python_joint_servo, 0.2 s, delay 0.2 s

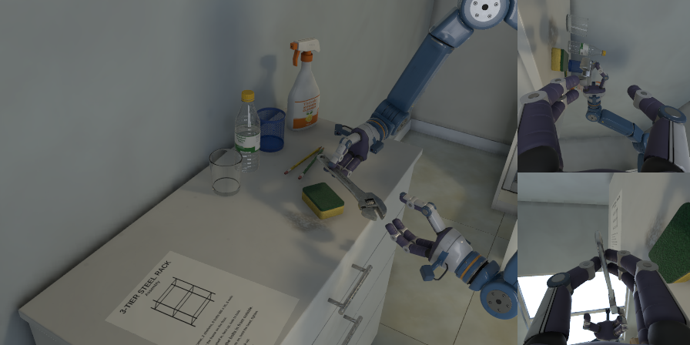R joints 108 28 83 111 -65 14, 718 -278 987, 81 57 -15, -8 -15 -99, 2, tips 0 -10 145, 12 8 146, -12 11 147. L joints 94 -17 75 138 -89 21, 638 -99 979, 49 -85 19, 3 23 97, 70, tips 0 44 145, 12 -42 147, -12 -45 146. Torso joints 783. Camera 1108 636 1623, -19 -81 -56, -98 22 2
right.servo_j([1.893, 0.489, 1.441, 1.940, -1.127, 0.238])
right.gripper.move(0.002)
right.move_thumb(0.000, -0.010, 0.145)
right.move_index(0.012, 0.008, 0.146)
right.move_middle(-0.012, 0.011, 0.147)
left.servo_j([1.638, -0.292, 1.312, 2.402, -1.546, 0.364])
left.gripper.move(0.070)
left.move_thumb(0.000, 0.044, 0.145)
left.move_index(0.012, -0.042, 0.147)
left.move_middle(-0.012, -0.045, 0.146)
torso.move(0.783)

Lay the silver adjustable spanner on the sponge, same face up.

right.servo_j([1.906, 0.520, 1.437, 1.954, -1.026, 0.299])
right.gripper.move(0.000)
right.move_thumb(0.000, 0.013, 0.132)
right.move_index(0.012, -0.009, 0.137)
right.move_middle(-0.012, -0.013, 0.135)
left.servo_j([1.797, -0.165, 1.585, 2.274, -1.670, 0.315])
left.move_index(0.012, -0.043, 0.147)
left.move_middle(-0.012, -0.044, 0.147)
